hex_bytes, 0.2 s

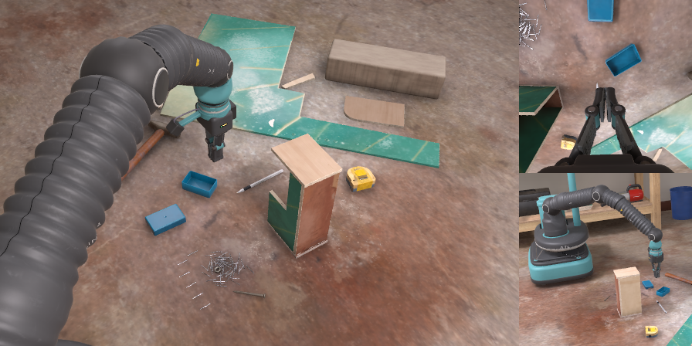R -72 843 879, 0 100 1, -59 -1 80, 1. Camera 982, 2 72 70, 100 -3 0

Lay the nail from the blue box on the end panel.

75868F5BE80F804721FEE
